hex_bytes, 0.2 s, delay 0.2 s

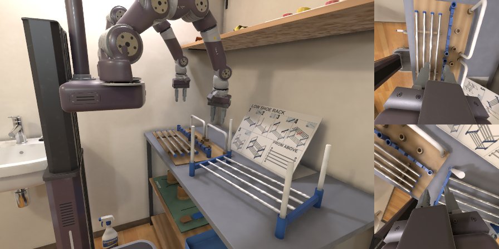R 146 220 922, -1 98 19, 92 9 -39, 38. L -38 167 1218, -3 99 13, 96 -1 26, 36. Base. Camera 446, 0 26 97, 100 -2 0

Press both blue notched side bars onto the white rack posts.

92D71496F8268416329998DC8A99D07FC7E47BEA66800800800
